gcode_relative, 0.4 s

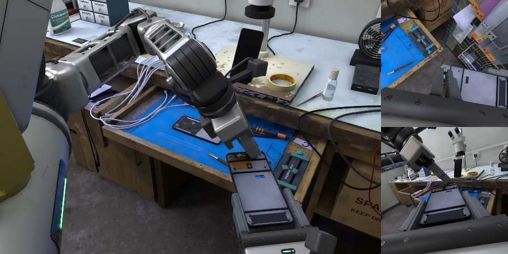R 392 34 196, 12 99 0, 99 -12 0, 75. L 415 139 215, 53 -6 -84, -11 -99 0, 7. Camera 205 -268 604, 18 78 -61, 97 -23 -1

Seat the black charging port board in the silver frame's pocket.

T1 G91 G1 X0.0 Y0.0 Z0.0 A0.0 B0.0 C0.0 S65.6
T2 G91 G1 X0.1 Y0.1 Z-0.6 A-0.3 B0.4 C0.0 S12.6
